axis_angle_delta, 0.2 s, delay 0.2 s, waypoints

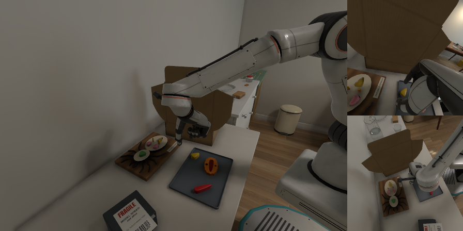R 525 333 126, 20 7 -98, 8 -100 -5, 33, tips 21 28 176, 21 104 178, 9 61 105, -14 57 94, -30 55 84. Camera 86 725 549, 71 -53 -46, -61 -79 -3

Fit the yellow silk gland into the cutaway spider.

position: -1.6 -1.8 -2.5; rotation: -0.17 0.18 -0.97 9.3; thumb: 0.0 0.0 0.0; index: -0.1 0.0 0.0; middle: 0.0 0.0 0.0; ring: 0.0 0.0 -0.1; little: 0.0 0.0 0.0
